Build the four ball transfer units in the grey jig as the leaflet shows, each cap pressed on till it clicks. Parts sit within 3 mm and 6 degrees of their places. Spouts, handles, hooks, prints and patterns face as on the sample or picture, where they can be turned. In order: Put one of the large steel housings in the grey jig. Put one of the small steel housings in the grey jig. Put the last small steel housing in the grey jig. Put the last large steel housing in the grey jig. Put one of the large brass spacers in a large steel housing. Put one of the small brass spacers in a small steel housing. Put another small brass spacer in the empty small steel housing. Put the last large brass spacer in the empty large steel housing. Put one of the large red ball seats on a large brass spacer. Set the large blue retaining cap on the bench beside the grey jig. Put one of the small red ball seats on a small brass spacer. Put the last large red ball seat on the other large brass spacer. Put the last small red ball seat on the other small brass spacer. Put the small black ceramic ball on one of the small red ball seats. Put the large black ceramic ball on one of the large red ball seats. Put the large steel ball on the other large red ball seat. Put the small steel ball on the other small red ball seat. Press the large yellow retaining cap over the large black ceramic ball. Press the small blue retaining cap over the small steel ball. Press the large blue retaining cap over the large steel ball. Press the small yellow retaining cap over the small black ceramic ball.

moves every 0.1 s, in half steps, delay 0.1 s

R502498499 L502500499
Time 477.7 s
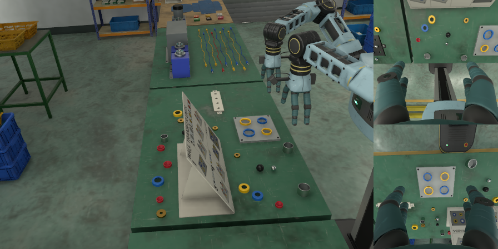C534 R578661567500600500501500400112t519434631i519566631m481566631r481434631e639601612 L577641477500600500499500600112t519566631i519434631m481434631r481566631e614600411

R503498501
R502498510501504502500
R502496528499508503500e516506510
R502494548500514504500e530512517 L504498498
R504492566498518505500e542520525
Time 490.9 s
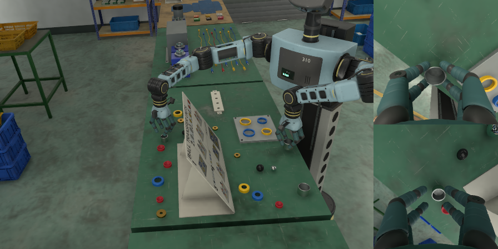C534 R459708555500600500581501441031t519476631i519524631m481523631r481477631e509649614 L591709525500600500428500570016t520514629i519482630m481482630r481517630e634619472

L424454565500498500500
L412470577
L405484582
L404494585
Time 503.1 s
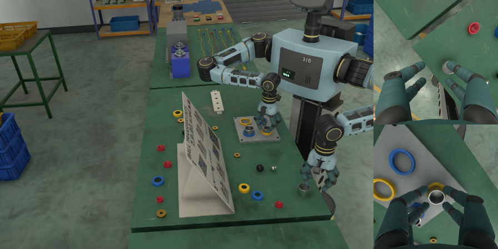C534 R576710555500600500573500432027t519479631i519522631m481521631r481479631e514656599 L597700455500600500415500553039t519528631i519473631m481473631r481528631e671630468

R474452505500494500500r500498500
R462464508500494500500
R456474509500494500500r500499500
R458486508500494500500
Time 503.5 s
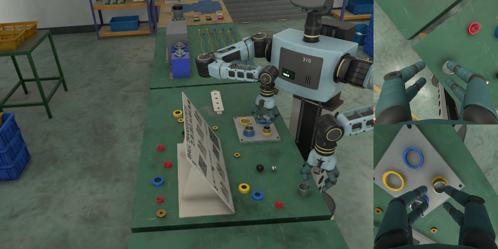C534 R572702555500600500576500434030t519477631i519523631m481523631r481477631e512652602 L597700455500600500415500553039t519528631i519473631m481473631r481528631e671630468

R466494507
R478498505
L501498502
hold
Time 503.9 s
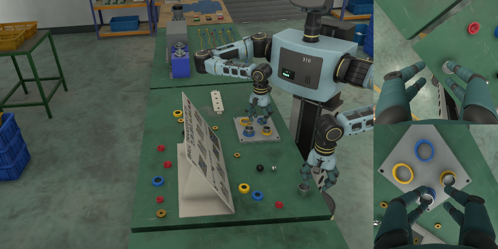C534 R566700556500600500577500436030t519477631i519523631m481523631r481477631e510650608 L597700455500600500415500553039t519528631i519473631m481473631r481528631e671630468

hold
B499500499
B493501489
B481504472
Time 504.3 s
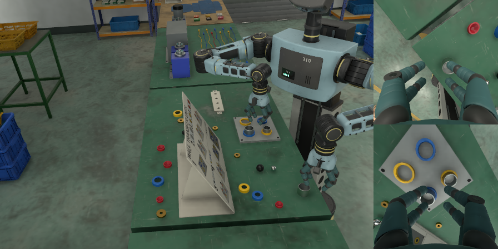C534 R565700556500600500577500436030t519477631i519523631m481523631r481476631e510650609 L597700455500600500415500553039t519528631i519473631m481473631r481528631e671630468

B469507454
B463508444
B463508444
B469507454
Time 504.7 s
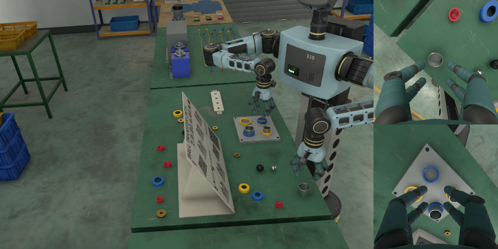C534 R573700572500600500568500427030t519477631i519523631m481523631r481476631e522650627 L591700467500600500423500564039t519528631i519473631m481473631r481528631e667630469

B481504471
hold
hold
hold
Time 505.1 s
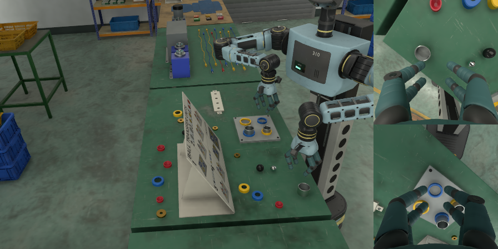C534 R578700579500600500563500422030t519477631i519523631m481523631r481476631e534650642 L589700473500600500428500569039t519528631i519473631m481473631r481528631e663630471

hold
hold
hold
hold
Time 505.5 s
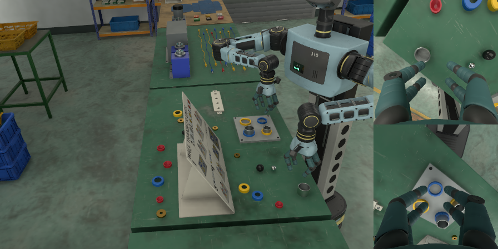C534 R578700579500600500563500422030t519477631i519523631m481523631r481476631e534650641 L588700473500600500428500569039t519528631i519473631m481473631r481528631e663630471

hold
R488500503 L501504493
R478500505 L505506482
R458500508 L510512469
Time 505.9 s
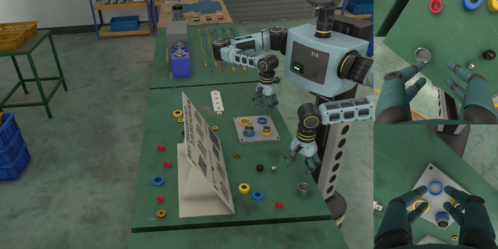C534 R577700578500600500563500422030t519477631i519523631m481523631r481476631e534650641 L588701472500600500428500569039t519528631i519473631m481473631r481528631e663630471

R437502511 L511516462
R412502514 L512520457
R396504516 L510522458
R386504519 L508520470
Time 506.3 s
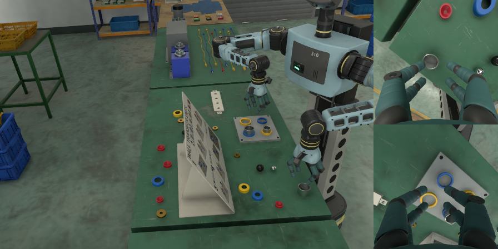C534 R563700580500600500563500422030t519477631i519524631m481523631r481476631e535649651 L590704465500600500428500569039t519528631i519473631m481473631r481528631e664632470

R381504519 L506518484
R379502519 L503512497
R379502519
R379502519 L501502502
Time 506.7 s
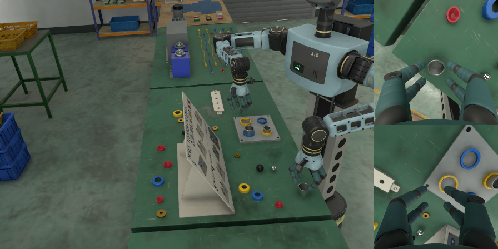C534 R546701583501600500563499422030t519477631i519523631m481523631r481476631e536648658 L590707462500600500428500569039t519528631i519473631m481473631r481528631e665632470

R378504518
R378504518
R380504517e498492495
R380506517e496490491
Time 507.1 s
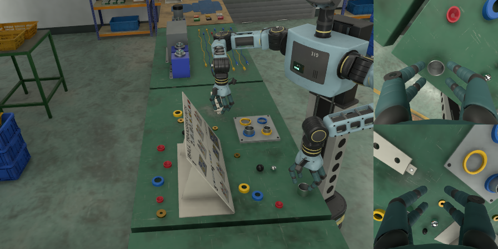C534 R525702586501600500563499422030t519477631i519523631m481523631r481476631e537648661 L590707462500600500428500569039t519528631i519473631m481473631r481528631e664633470

R382506516501498502500
R387510516
R395512515
R414518513
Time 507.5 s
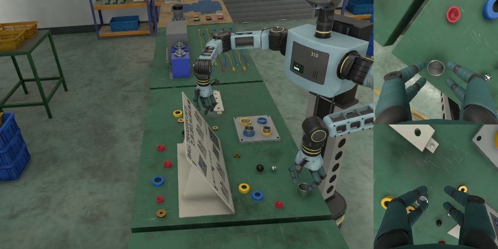C534 R506703588501600500563499423030t519477631i519523631m481523631r481476631e536647659 L590707463500600500428500569039t519528631i519473631m481473631r481528631e665633470

R434520510
R461520507
R482518504
R496514500
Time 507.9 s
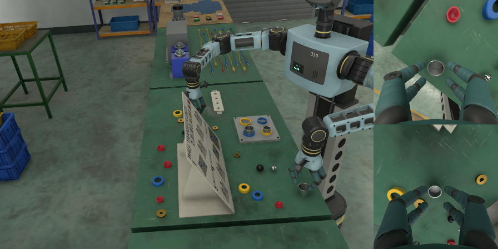C534 R495706590501600500563500423030t519477631i519523631m481523631r481476631e535648655 L590707463500600500428500569039t519528631i519473631m481473631r481528631e665633470

hold
hold
R503500501
hold
hold
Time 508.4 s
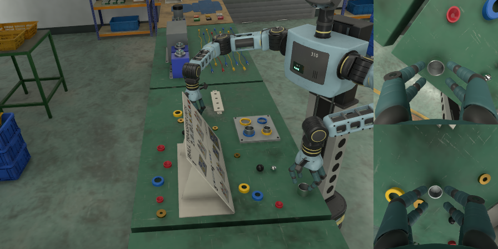C534 R495708590500600500563500423030t519477631i519523631m481523631r481476631e535649655 L590707462500600500428500569039t519528631i519473631m481473631r481528631e665633470

R502506504
R504514505498500501500
R504522505
R503526503
R501526502
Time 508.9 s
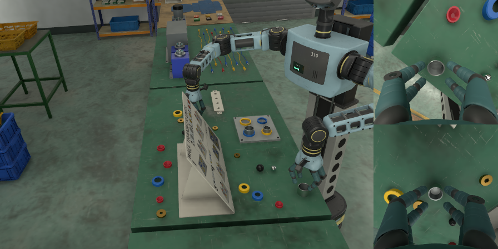C534 R495710590500600500563500423030t519477631i519523631m481523631r481476631e535649655 L590707462500600500428500569039t519528631i519473631m481473631r481528631e665633470

R501524502t500505500i500495500m500495500r500505500
R501516502
R503510501t500505500m500495500r500505500
R503506501t500505500i500495500m500495500r500505500
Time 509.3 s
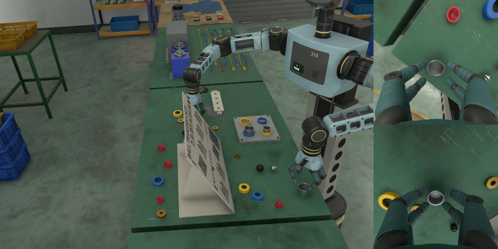C534 R495714590500600500563500423024t519480631i519521631m481520631r481479631e536651655 L590707462500600500428500569039t519528631i519473631m481473631r481528631e665633470

Rt500505500i500495500m500495500r500505500
Rt500505500i500495500m500495500r500505500
Rt500506500i500495500m500495500r500505500
Rt500501500i500499500m500499500r500501500
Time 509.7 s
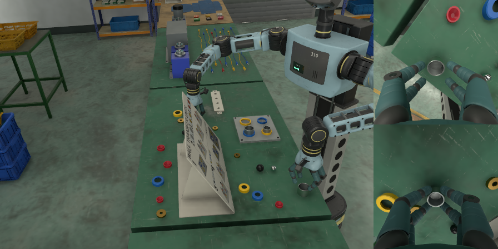C534 R495715590500600500563500423014t519486631i519516631m481516631r481484631e536651655 L590707463500600500428500569039t519528631i519473631m481473631r481528631e665633470

Rt500506497i500490496m500489496r500510496
Rt500512494i500481491m500480490r500520491
Rt500516491i500475487m500474486r500526486
Rr500523487
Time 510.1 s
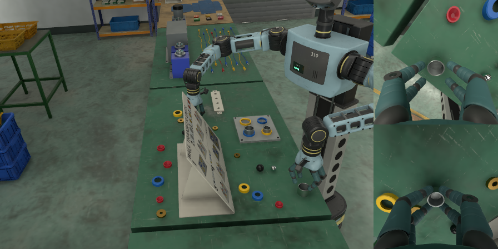C534 R495715590500600500563500423008t519489630i519513630m481513631r481487631e536651655 L590707462500600500428500569039t519528631i519473631m481473631r481528631e665633470

Rt499513494i500479489m500477488
Rm500478488r500523488
hold
R501492502
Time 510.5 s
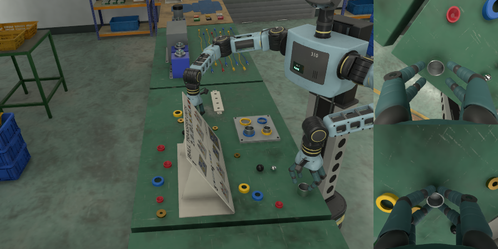C534 R495715590500600500563500423002t520493628i519510629m481511630r481488630e536651655 L590707463500600500428500569039t519528631i519473631m481473631r481528631e665633470

R501482502
R509466500
R519450498
R543440494
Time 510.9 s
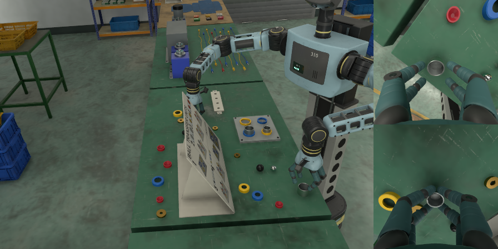C534 R495713590500600500563500423001t520493628i519510629m481511630r481488630e536651655 L590707462500600500428500569039t519528631i519473631m481473631r481528631e665633470

R574438489
R603450486e504480524
R622464482502500499500
R630478483
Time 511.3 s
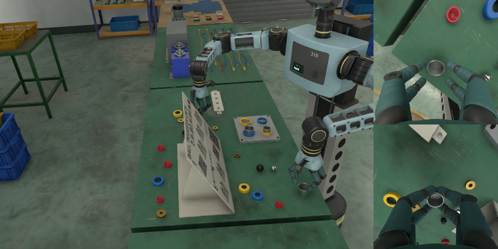C534 R505703588499600499563500423001t520493628i519510629m481511630r481488630e536648659 L590707463500600500428500569039t519528631i519473631m481473631r481528631e665633470

R634488481
R634494481
R636498480
R636500480
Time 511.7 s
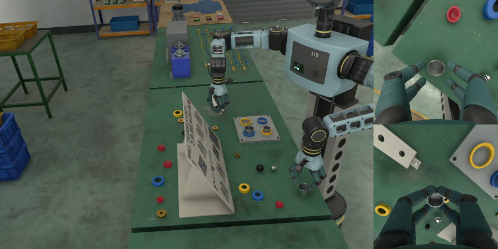C534 R526700585499600500563501423001t520493628i519510629m481511630r481488630e537647661 L590707462500600500428500569039t519528631i519473631m481473631r481528631e664632470

R636500480
R636502480e490508458
R636504480e489506446
R630506483
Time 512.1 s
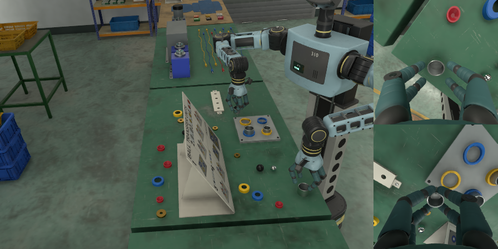C534 R548701581499600500563501423001t520493628i519510629m481511630r481488630e536648656 L590707462500600500428500569039t519528631i519473631m481473631r481528631e664632470

R622508482
R603512486
R583516489
R557518494
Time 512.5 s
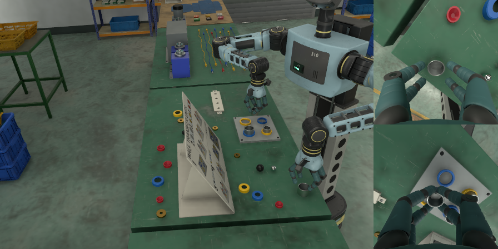C534 R568702578499600500563501423001t520493628i519510629m481511630r481488630e534650646 L590707462500600500428500569039t519528631i519473631m481473631r481528631e664633470

R532520499
R513516501
hold
hold
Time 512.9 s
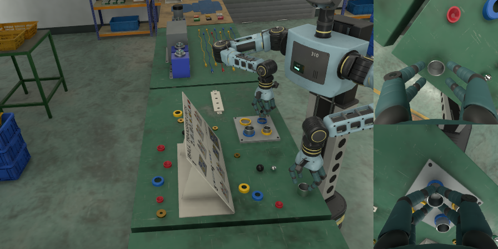C534 R575705577500600500563501423001t520493628i519510629m481511630r481488630e534653641 L590707462500600500428500569039t519528631i519473631m481473631r481528631e664633470

R502502504
hold
hold
hold
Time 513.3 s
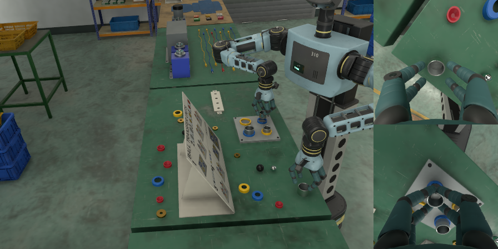C534 R576706577500600500563500423001t520493628i519510629m481511630r481488630e534653641 L590707462500600500428500569039t519528631i519473631m481473631r481528631e664633470

R499508503t498513493i500476486m500474485r500527485 L500506504
R499516503t498517490i500471481m500469480r500532479 L501516506
R499522503i500470480m500468479r500533479 L501526506
R499522503 L502530504
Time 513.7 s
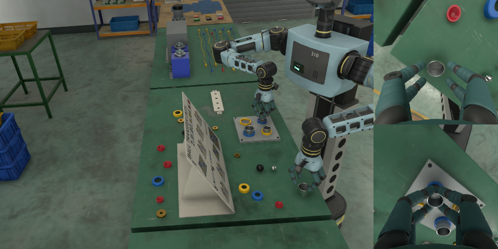C534 R575708577500600500563500423000t521494628i519509629m481511630r481488630e535654641 L590709463500600500428500569039t519528631i519473631m481473631r481528631e664633470

R501522502i500471481 L501530502
R501520502 L501526502t500495500i500504500m500504500r500495500
R502516504 L501520502
R501512502 L501512502t500495500
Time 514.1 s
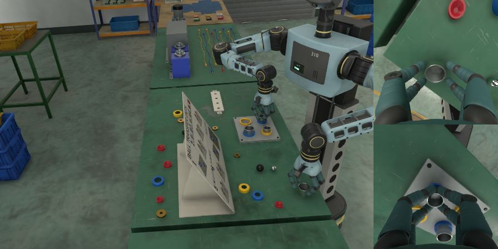C534 R575711577500600500563500423000t521494628i519509629m481510630r481488630e535655641 L590714463500600500428500569035t519525631i519474631m481474631r481526631e663634470

R501506502498500501500 Lt500495500i500504500m500504500r500495500
R501502502 Lt500495500m500504500r500496500
Lt500495500i500504500r500496500
Lt499500500m500501500r500495500
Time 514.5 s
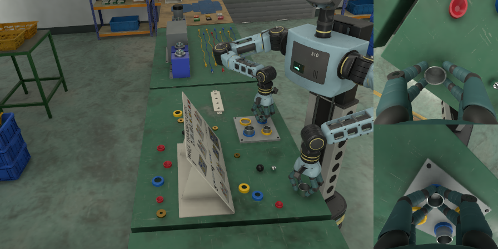C534 R575712577500600500563500423000t521494628i519509629m481510630r481488630e535656642 L590715463500600500428500569025t519520631i519478631m481478631r481521631e663635470

Lt500496499i500505499m500506499r500494499
Lt500487495i500519493m500520493r500480492
Lt500478490i500531485m500533484r500469484
Lt500477488i500534481m500536480r500465479
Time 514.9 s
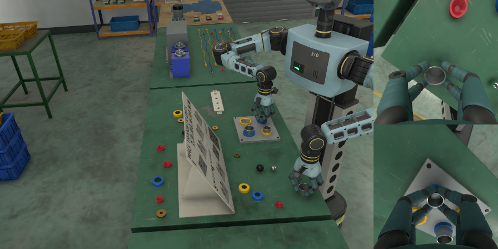C534 R575712577500600500563500423000t521494628i519509629m481510630r481488630e535656642 L590715463500600500428500569020t519517630i519481630m481480631r481518631e663635470

Lr500466480
Lt499480490m500534481
Lt498481491i500532482
hold
Rt499512494i500479488m500478487r500525486
Rt499497502i500492498m500490497r500512496
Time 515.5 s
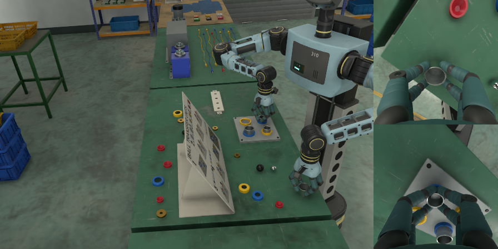C534 R575712577500600500563500423000t521494628i519509629m481510630r481488630e535656642 L590715463500600500428500569016t520514629i519482630m481481630r481517630e663635470

Rt498471508i500518506m500522506r500483505
Rt499451506i500543505m500541506r500460504
Rt499455503i500552502m500545503r500450501
Rt499469497i500540497m500535497r500461497
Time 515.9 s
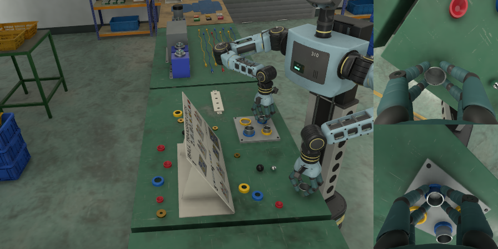C534 R575712577500600500563500423038t520470636i519524634m481526635r481475635e535656642 L590715463500600500428500569016t520514629i519482630m481481630r481517630e663635470

Rt499482495i500524495m500524494r500477495
hold
hold
R501490502500498500500m500504499 L502488504
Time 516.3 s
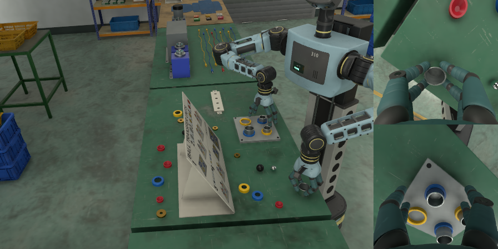C534 R575713577500600500563500423112t519436632i519564632m481562632r481436632e535656642 L590715463500600500428500569016t520514629i519482630m481481630r481517630e663635470

R497478503500494500500 L502474504t498482492
R483462506500488500500 L499454512
R465454509500482500500t499506500i500494500m500493500r500506500 L495438522
R442458513500480500500t499513500i500488500m500487500r500512500 L485430550
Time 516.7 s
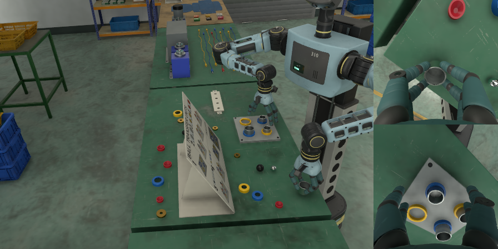C534 R575710577500600500566500424112t519434631i519566631m481566631r481434631e535655642 L590712463500600500427500569016t520515629i519482630m481481630r481517630e664634470

R425466514500478500500t500512500i500488500m500488500r500512500 L476432579
R413478515500480500500t500512500i500489500m500489500r500511500 L469444602
R408484515500478500500t500512498i500489500m500489500r500511500 L466460614
R406490516500480500500t500512493i500489497m500488496r500511497 L463476622e442474507
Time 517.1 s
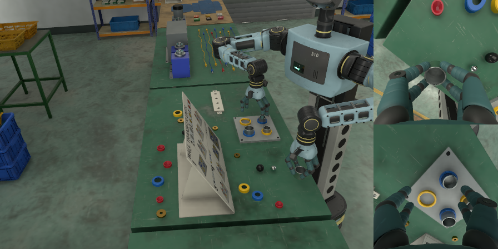C534 R563704579500600500574500433090t519448631i519554631m481553631r481447631e535650650 L587701473500600500428500569016t520515629i519482630m481481630r481517630e662631470

R406492516500480500500t500514486i500489492m500489490r500511491 L464486624e430476510
R406496516498480501500t500516483i500486485m500485484r500514485 L464492624e427472513
R406498516499478503500t500513486i500484483m500485484r500515483 L464496624
R406498516499478503500t500509491i500487486m500488487r500512486 L464498624
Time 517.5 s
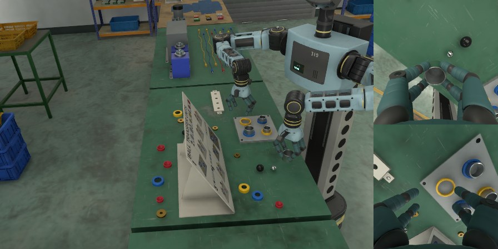C534 R548702581501600500582499442057t519466618i519539625m481538623r481461624e536648657 L581698493500600499428501569016t520515629i519482630m481481630r481517630e652627472

R406498516501478502500t500508495i500491490m500491491r500509490 L463500627500498500500
R406498516501480502500t500503498i500492495m500492495r500508495 L462500625
R408500515501480502500t500503500i500498498m500498498r500503498 L462500625t498482493i501532482m501534480r501466480
R408500515499478503500t500502500i500497499m500497499r500503499e499492498 L464498624
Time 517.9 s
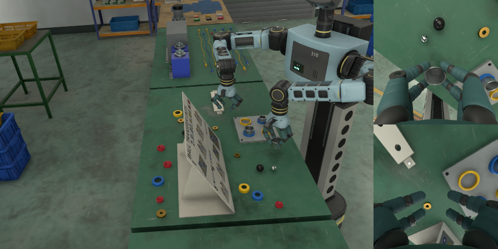C534 R532702584501600500588499453032t519477609i519525610m481525610r481475610e536647660 L574698514501600499427501568016t520515629i519482630m481481630r481517630e638624476

R408500515499478503500t500501500m500499499e498490495 L464500624503500501500
R408498515499478503500t500502499i500495498m500495498r500505498 L464498624
R408500515501480502500t500501500i500499500m500499500r500501500 L464500624e413496570
R408500515501480502500i500499500m500499500r500501500 L464500624e416496577
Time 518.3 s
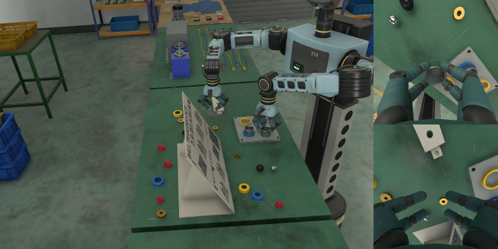C534 R514702586501600500594499466026t519479609i519521609m481521608r481479609e536646660 L567698537501600499427501568016t520515630i519482630m481482630r481517630e619622488

R410502514501480502500 L464502624
R410506514499478503500t500499500 L464502624i501532482m501534481r501466480
R409510513499478503500 L463506622i501532482m501534481r501466480
R411518512499478503500 L466512614i501532482m501534481r501466480
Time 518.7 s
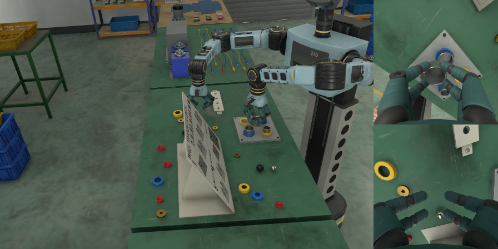C534 R500703589501600500597499476026t519479609i519521609m481521609r481479609e535646657 L562698555501600499427501568016t520515630i519482630m481482630r481517630e609622499

R414526513501480502500 L470518604i501532482m501534481r501466480
R422540511501480502500 L477526581i501532481m501534480r501466479
R432550509501480502500 L483530556i501532481m501534480r501466479
R452556506501478502500 L490528531i501532482m501534481r501466480
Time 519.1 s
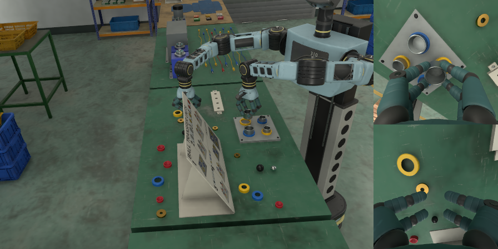C534 R484708591502600500599498489027t519479609i519521609m481521609r481479609e534648647 L556702574501600500427501568016t520515630i519482630m481482630r481517630e598627515

R470554502500480504500 L497522512i501532482m501534480r501466479
R489544500500482504500 L502514504i501532482m501534480r501466479
R497530499499488503500 Li501532482m501534480r501466479
R502516499501492502500 L502502499i501532482m501534480r501466479
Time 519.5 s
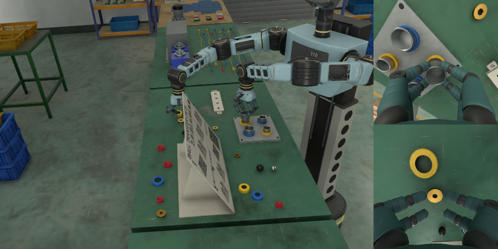C534 R478716592501600500600499499027t519479609i519521609m481521609r481479609e534651644 L555706577501600500427501568016t520515630i519483630m481482630r481517630e597628517

L502500499i502532482m501534480r501466479
R504502498 Li502532482m502534480r502466479
Li502532482m502534480r502466479
R504500500 Li502532482m502534480r502466479
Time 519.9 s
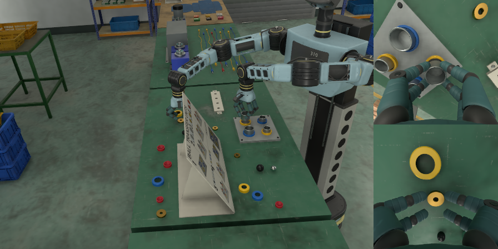C534 R478718592500600500600500503027t519479609i519521609m481521609r481479609e534652643 L555706577500600500427500568016t520515630i519483630m481482630r481517630e597629517

Li502532482m502534480r502466479
Li502532482m502534480r502466479
Li502532482m502534480r502466479
Li502532482m502534480r502466479
Li502532482m502534480r502466479
Li502532482m502534480r502466479
L504498498i502532482m502534480r502466479
R505496498 L505498496i502532482m502534480r502466479
Li502532482m502534480r502466479
Li502532482m502534480r502466479
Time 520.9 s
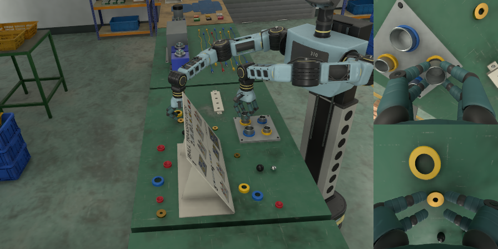C534 R478718592500600500600500503027t519479609i519521609m481521609r481479609e534652643 L555706577500600500427500568016t520515630i519483630m481482630r481517630e597629517

Li502532482m502534480r502466479
R504498498 Li502532482m502534480r502466479
Li502532482m502534480r502465479
Li502532482m502534480r502465479
R504500498 L504500500t498485493i502528485m502530483r502469482
R503506497 L505502502t498487495i502526488m502528486r502471485
R501514497 L506506504t498488496i502524489m502526487r502473486
